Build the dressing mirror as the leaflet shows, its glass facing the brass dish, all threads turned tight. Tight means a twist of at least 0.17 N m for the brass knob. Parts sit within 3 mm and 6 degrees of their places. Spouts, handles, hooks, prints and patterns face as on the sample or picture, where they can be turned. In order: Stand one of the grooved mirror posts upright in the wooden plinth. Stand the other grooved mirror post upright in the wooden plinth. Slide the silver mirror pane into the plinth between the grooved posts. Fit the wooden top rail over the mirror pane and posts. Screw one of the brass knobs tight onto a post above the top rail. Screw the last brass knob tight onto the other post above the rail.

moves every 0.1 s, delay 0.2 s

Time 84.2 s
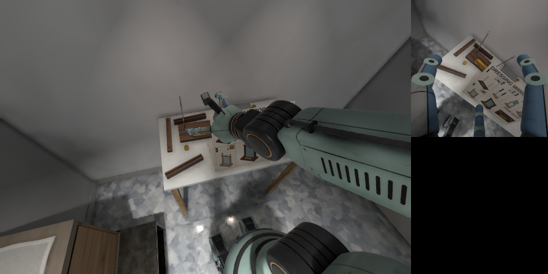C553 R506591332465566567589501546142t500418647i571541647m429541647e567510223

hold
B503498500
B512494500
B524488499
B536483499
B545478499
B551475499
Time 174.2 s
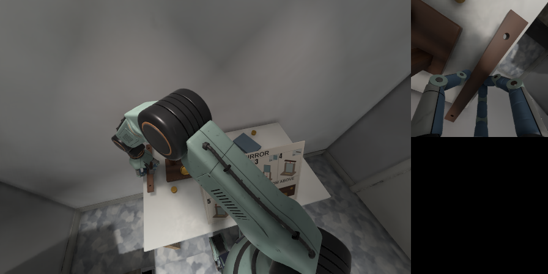C553 R432672332500600499403500475021t500474647i508512642m492512642e488553298

hold
hold
hold
R500490500500497500500
R501479500500493500500
R502467500501488500500
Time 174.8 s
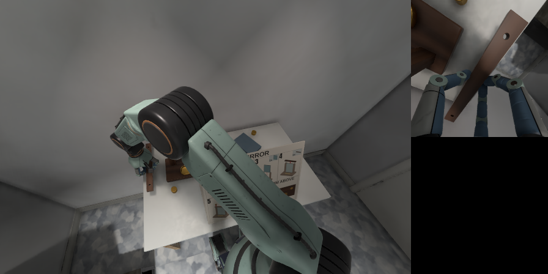C553 R432669332500600499404500472021t500474647i508512642m492512642e488552297

R503460499501484499500
R503456500501482499500
R505455501501481499500
R507455501501481500500
R510456501501481500500
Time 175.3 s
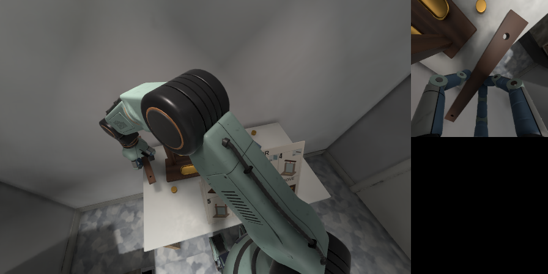C553 R433649332501600501415501447021t500474647i508512642m492512642e495540293

R513458501501481499500
R515459502501481499500
R519462503500481499500
R523465504500481499500
R528469505501481499500
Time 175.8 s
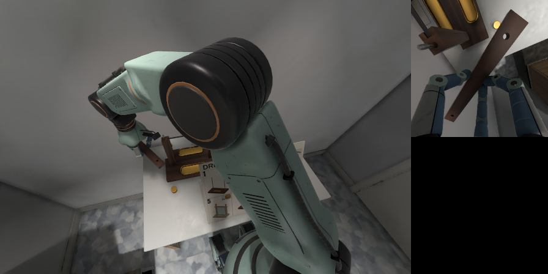C553 R441627333500600502440502420021t500474647i508512642m492512642e506528287

R532473505501481499500
R536481506501481499500
R540487507501481499500
R542493507501481499500
R544496508501481499500
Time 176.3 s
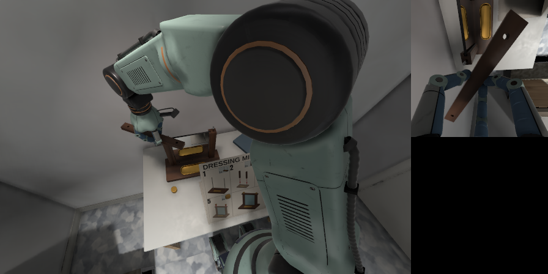C553 R459614336499600504471504404021t500474647i508512642m492512642e521518282

R545499508501481499500
R546500508501481499500
R544502509501482499500
R541504509500483499500
R532507508500486499500
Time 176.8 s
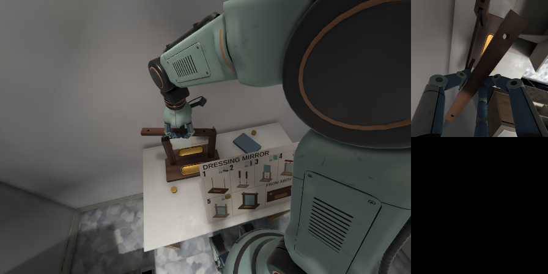C553 R485614341498600505509506401021t500474647i508512642m492512642e533513277

R521509507501490499500
R510506504
hold
R500500500
hold
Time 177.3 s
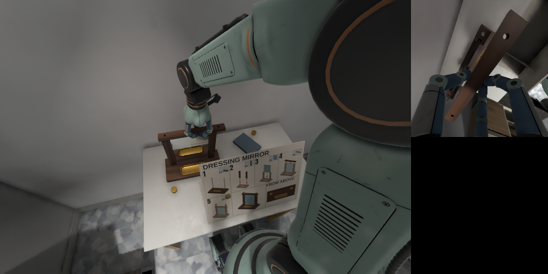C553 R493617343498600506521506402021t500474647i508512642m492512642e536512277

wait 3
R498500502
R497501505
R494502509
R492502512
R491503513
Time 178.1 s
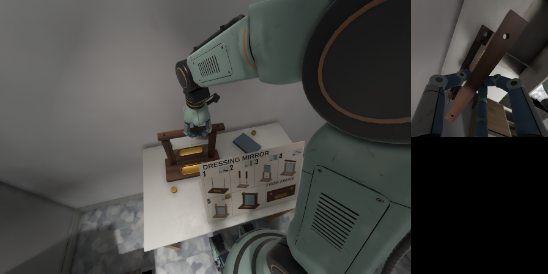C553 R491618346498600506521506402021t500474647i508512642m492512642e535513279

R492503511
R495504506
R499503502
R500502500
R500501500
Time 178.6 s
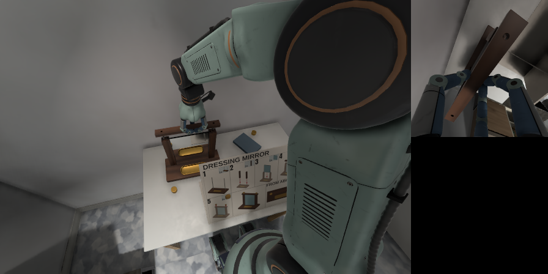C553 R488619350498600506521506402021t500474647i508512642m492512642e532515283

hold
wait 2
R501501500500499501500
R501503500
R501505500
R500506500
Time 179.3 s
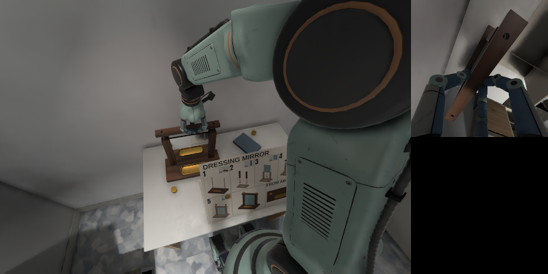C553 R488620350497600506522506403021t500474647i508512642m492512642e532515283

R500505500
hold
R500501500
hold
hold
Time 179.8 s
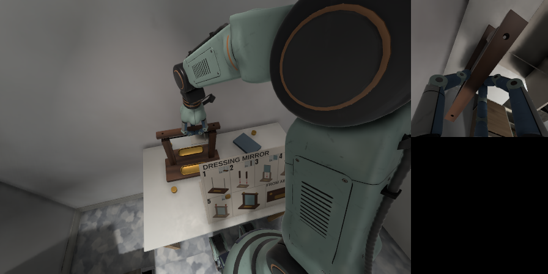C553 R488622350497600506522506403021t500474647i508512642m492512642e531516284

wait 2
R500501500
R500503500
R500505499
R500507499
R499509499
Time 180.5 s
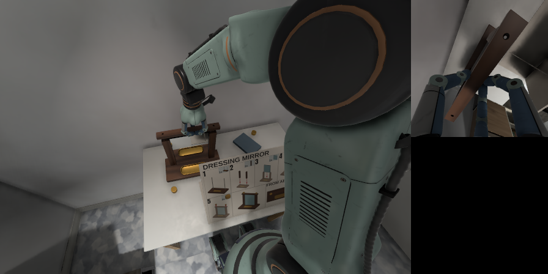C553 R488624350497600506522506403021t500474647i508512642m492512642e531516284

R499509500
R500507500
R500504500
hold
R500500500
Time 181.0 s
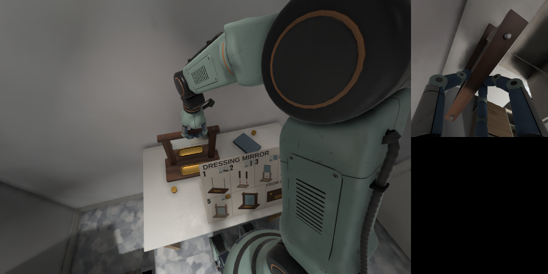C553 R488628350497600506522506403021t500474647i508512642m492512642e530517286

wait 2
R500500500t500518493i494493496m506493496
Rt500509496i503498500m497498500
Rt500498499i513504504m487504504
Rt500494500i517505505m483506505
Rt500494500i517505504m483505504
Ri512500502m489500502
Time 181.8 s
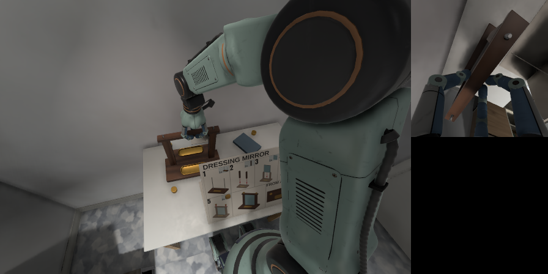C553 R488628350497600506522506403034t500472646i518516645m483516645e530517286

Rt500499500i505498500m495498500
Ri501498500m499498500
hold
hold
R500490500500500499500t500496500i503502500m497502500
R499480499
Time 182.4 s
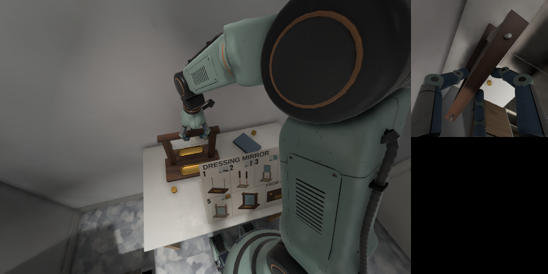C553 R488627350497600506522506403047t500468647i527515647m473516646e530517286

R494476494t500497500
R486479487
R474488477
R465497469t500505500i496498500m504497500
R460502464499502501500
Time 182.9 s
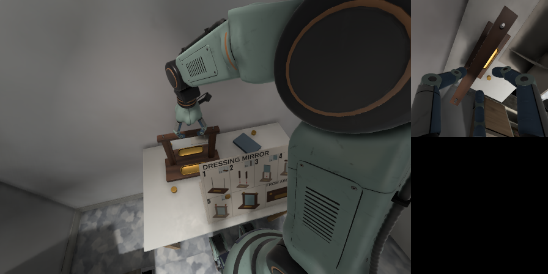C553 R482618344498600506522506403054t500465647i530517647m470518647e531514280

R458505464499504501500t500501500i498499500m502499500
R458510467499508501500t500507498i490495497m509495497
R458516471498513500500t500504499i496497499m504498499
R456523476498517500500t500509497i490494496m510494496
R456528482498518501500t500497501i504502501m496502501
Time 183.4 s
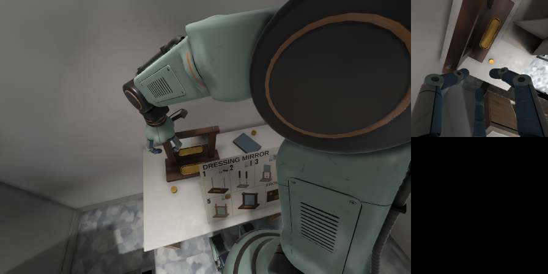C553 R460622326499600505510505401037t500473645i522513645m478513645e522516279

R458533488498518501500i505503502m495503502
R460537492498518501500
R463539497498518501500
R465542500499519501500
R467543503499518501500
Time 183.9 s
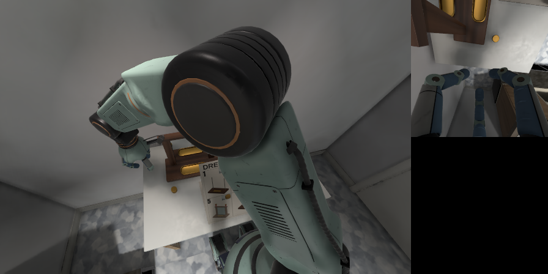C553 R438640320501600502476502403043t500470646i526515646m475515646e502529285

R470543504499517501500
R475545504499515501500
R483545502499513501500
R502535498499508501500
R520524494
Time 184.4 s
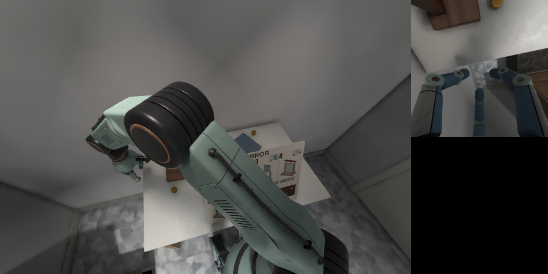C553 R424664321501600499449500414044t500470646i526515647m474515646e486549291

R538509491
R549497490
R552492489
R553493489
R549499489
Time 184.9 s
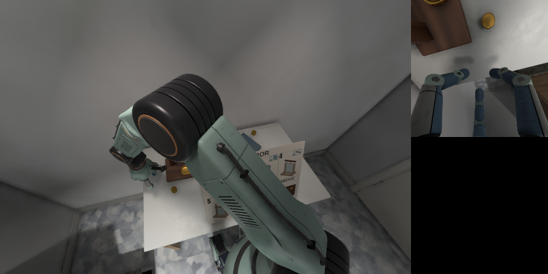C553 R443668316500600499446499416044t500470646i526515647m474515646e494540291

R543506491
R530513493
R517516497
R507512499
hold
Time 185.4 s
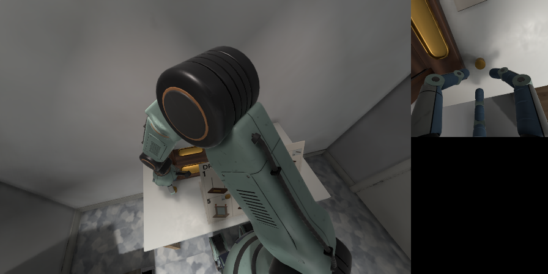C553 R463673312500600499446500416044t500470646i526515647m474515646e501534292

hold
hold
hold
R500509499
R500519499
R500524500
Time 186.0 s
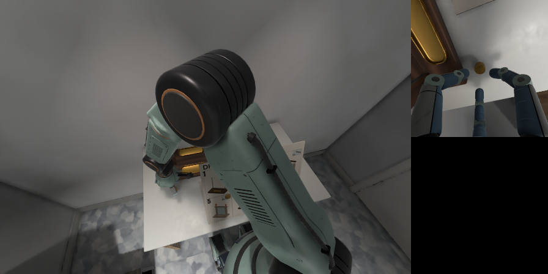C553 R463675312500600499446500416044t500470646i526515647m474515646e500536293

R500524500
R500519500
R500512500
R500506500
hold
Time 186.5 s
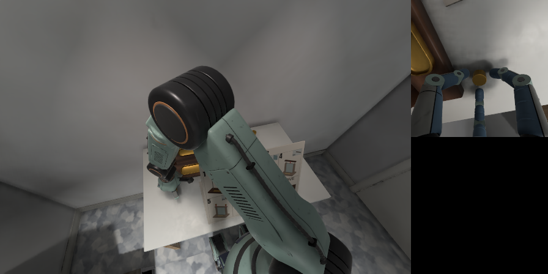C553 R463686312501600499446500416044t500470646i526515647m474515646e495543296

hold
Rt500505500i495497500m505497500
Rt500511500i490494500m510494500
Rt500511500i490494500m510494500
Rt500509500i493496500m507496500
Rt500503499i496498498m504498498
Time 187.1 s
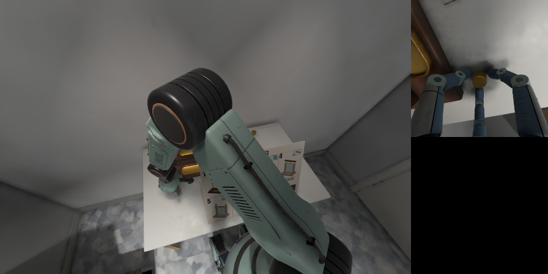C553 R463686312501600499446500416030t500478646i520511647m480511647e495544297

Rt500505497i492495495m508495495
Rt500507496i489494494m510494494
Ri490494495
hold
hold
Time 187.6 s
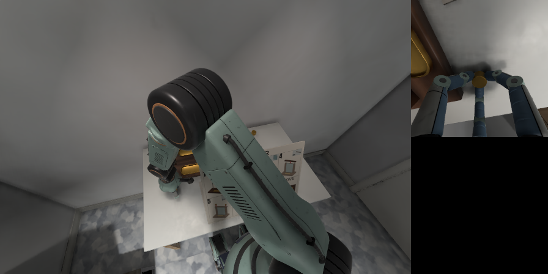C553 R463686312501600499446500416022t500480646i517509646m484509646e495544297

R500494500
R500488500
R500479500
R500473500
R500476500
R500483500
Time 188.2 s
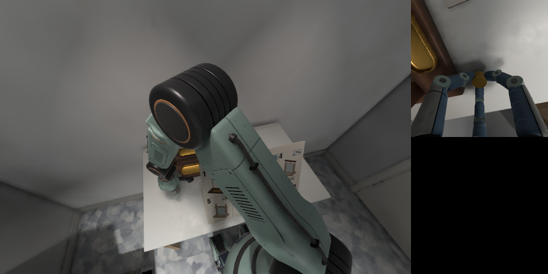C553 R463678312500600500446500416022t500480646i517509646m484509646e499538294

R500491500
hold
hold
hold
Ri491495496m508494496
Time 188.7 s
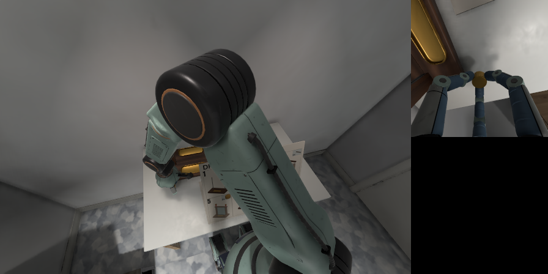C553 R463673312501600499446500416022t500480646i517509646m484509646e501535292

hold
hold
R497493501500497500500
R493484501500494500500
R488473502500490500500
R485465503500486500500
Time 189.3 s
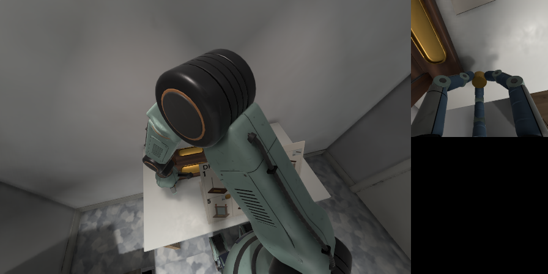C553 R462670312500600499450500413022t500480646i516509646m484509646e502533291

R484461504500483500500
R484460505500482500500
R485460506500482500500
R486461507500482500500
R487460509500482500500
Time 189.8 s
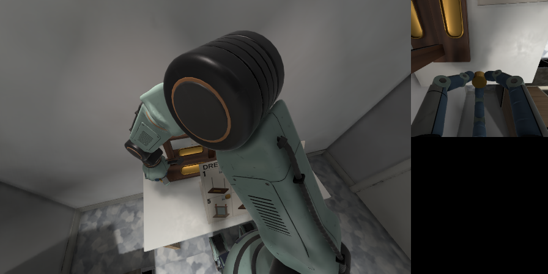C553 R454650315500600499478499402022t500480646i516509646m483509646e507526285

R489462511500482500500
R490462514500482500500
R493462516500482500500
R497464520500482499500
R500466524500482500500
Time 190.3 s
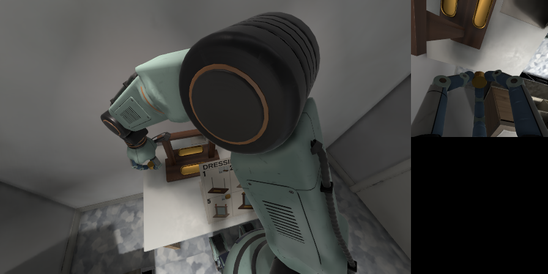C553 R448631320500600499509499400022t500480646i516509646m483509646e512522282

R506471529500482500500
R512476533500482500500
R517484534500483500500t500508496i492494496
R519491532500485499500
R517496527500488499500
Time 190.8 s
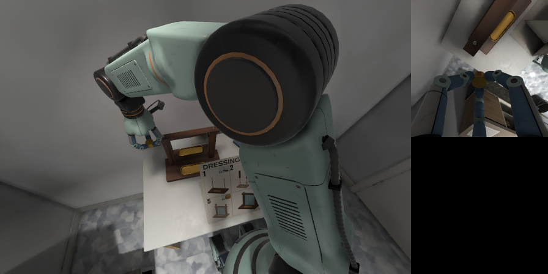C553 R451615335500600499542499409022t500480646i516509646m483509646e515522286

R513500519500491500500
R507500510
R502500502
hold
hold
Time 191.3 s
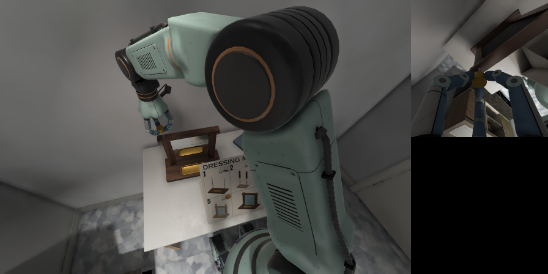C553 R458613345500600498556498417022t500480646i517509646m484509646e517523289

hold
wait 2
R500502500
R500505500
R501509499
R501511499501500500500
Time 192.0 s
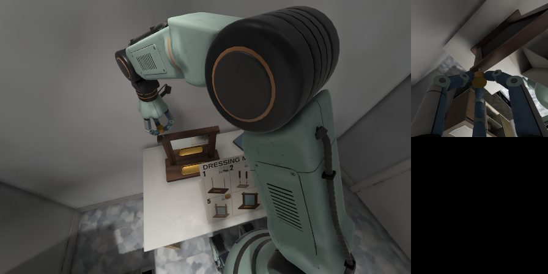C553 R457614345500600498556499417022t500480646i517509646m484509646e516523289

R501512499
R500512500
R500510500
R499508500
R500505500
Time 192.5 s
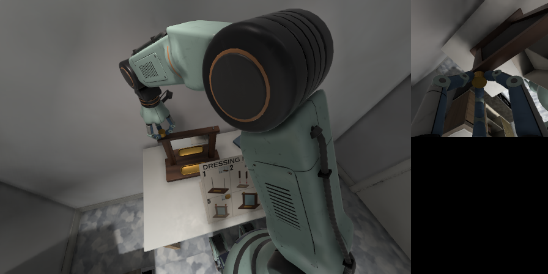C553 R458620345500600499556499417022t500480646i517509646m484509646e516524290

R500504500
hold
hold
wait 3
R500502500499523500500
R500502500499546500500
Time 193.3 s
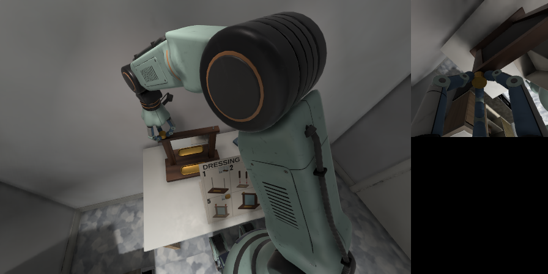C553 R458622345500600499556499417022t500481645i517509646m484509646e515525290

R500502500500555500500
R500502500500557500500i491496496m507493496
R500502500500558500500
R500502500500557500500
R500502500500557500500
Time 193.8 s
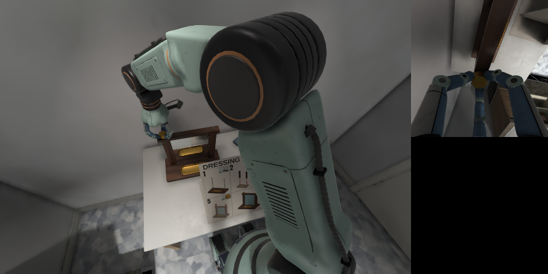C553 R458622345500600499466499406022t500481645i517509646m484509646e515525291

R500502500500557500500
R500501500500556500500
R500501500499556500500
R500502500499556500500
R500502500500556500500
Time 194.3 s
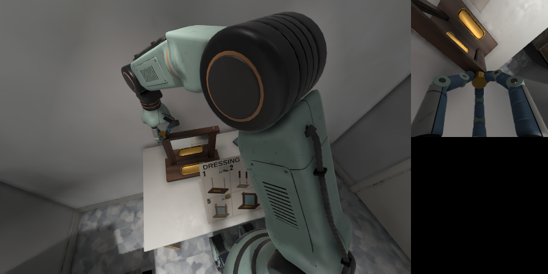C553 R458622345500600499401500483022t500481645i516509646m483509646e515525291

R500501499500558500500
R500501499500557500500
R500501500500557500500
R500501500500557500500
R500501500500556500500
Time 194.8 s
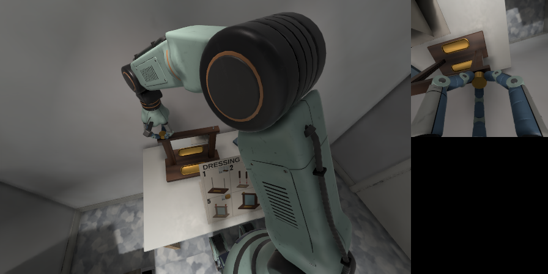C553 R458622345500600499428501570022t500481645i516509646m483509646e515525290

R500501499500555500500
R500501499500556500500
R500501500500556500500
R500501500500557500500
R500501499500556500500
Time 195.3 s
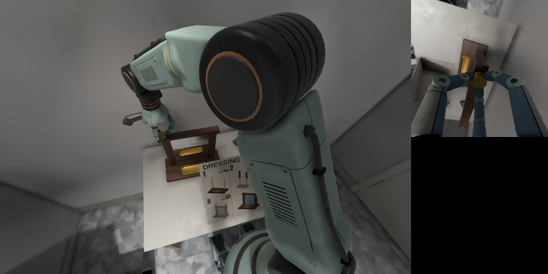C553 R458622345501600499524501597022t500481645i516509646m483509646e515525291

R500501499500557500500
R499501500500556500500
R499501500501556500500
R500501500501556500500t500505498i494496497m506495497
R500501500500557500500t500502499i498498499m502498499
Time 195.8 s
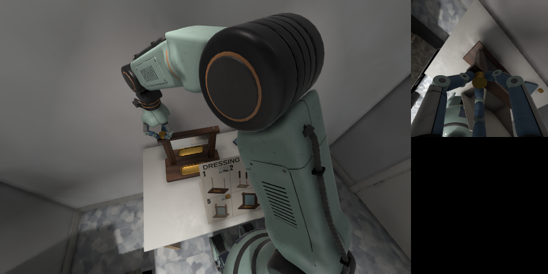C553 R458622345501600499596500528022t500481645i516509646m483509646e515525291

R500501500500552500500t500499500i501501500m499501500
R499501500500532500500t500497500i502502500m497501500
R499501500500512500500t500495500i504503500m496502500
Rt500493500i506504500m494503500
Rt500495501
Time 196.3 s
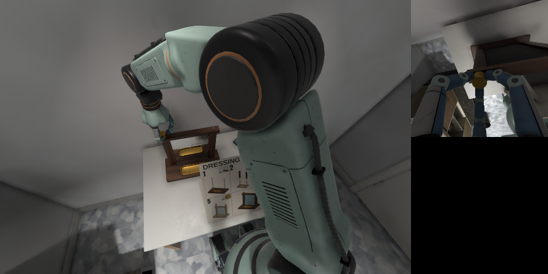C553 R458622345501600499586499449027t500478645i519510646m481510646e515525291

R500500500500496500500
R500500500500477500500
R500500500500456500500
R500500500500446500500
R500499500500444500500
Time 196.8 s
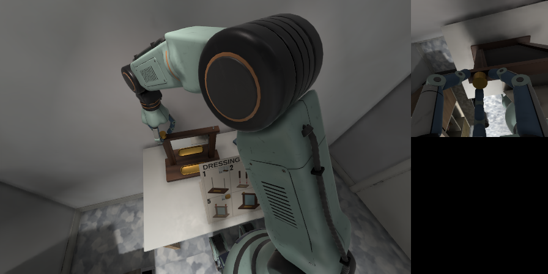C553 R458623345501600499598499480040t500472646i524514646m476513646e515525291

R500499500500444500500
R501500500500444500500
R501500500500445500500
R500500500499445500500
R499500500499444500500
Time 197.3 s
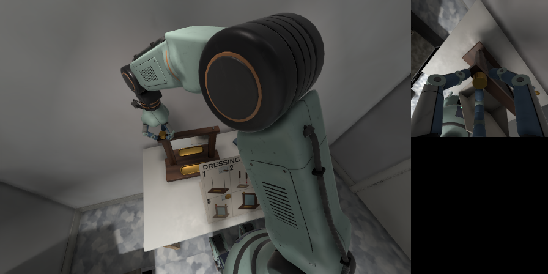C553 R458622345501600499567500574040t500472646i524514646m476513646e515525290

R500500500500443500500
R500500500500444500500
R500499500500443500500
R500500500500443500500
R500500500500443500500
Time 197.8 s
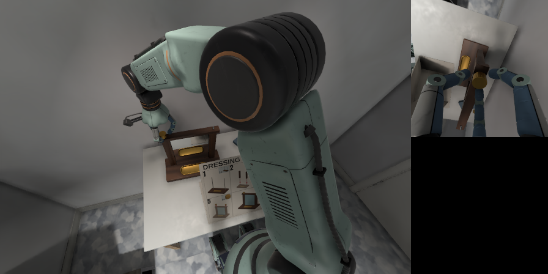C553 R458622345500600499480501598040t500472646i524514646m476513646e515525291

R500500500500445500500
R500499500500444500500
R500500500500444499500
R500500500500444499500
R500500500500443500500
